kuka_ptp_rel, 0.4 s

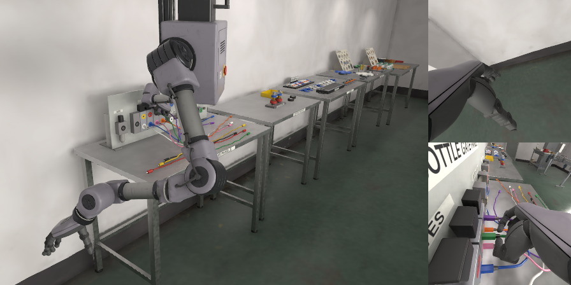R joints 8 44 63 3 -82 139, 362 -755 152, 32 -29 -90, -77 -63 -7, 4, tips 15 32 109, 22 59 109, 5 44 69, -11 41 62, -27 38 56. L joints -33 29 112 15 -41 16, 311 392 64, 0 0 -100, -100 0 0, 96, tips 15 12 123, 26 -105 124, 5 -106 125, -16 -106 122, -40 -102 103. Torso joints 643. Base. Camera -230 1215 764, 12 -93 -36, -99 -14 2

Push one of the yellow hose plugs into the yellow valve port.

R: PTP_REL {A1 -13.07, A2 6.70, A3 18.19, A4 8.12, A5 -6.62, A6 5.84}
R: GRIP(11.2)
R: SET_thumb({thumb_x 0.5, thumb_y -0.3, thumb_z -0.5})
R: SET_index({index_x 0.0, index_y -0.1, index_z 0.1})
R: SET_middle({middle_x 0.0, middle_y 0.6, middle_z 1.7})
R: SET_ring({ring_x 0.1, ring_y 1.0, ring_z 1.1})
R: SET_little({little_x -0.8, little_y 0.4, little_z 1.9})
L: PTP_REL {A1 -0.05, A2 0.10, A3 0.00, A4 0.01, A5 0.04, A6 0.08}
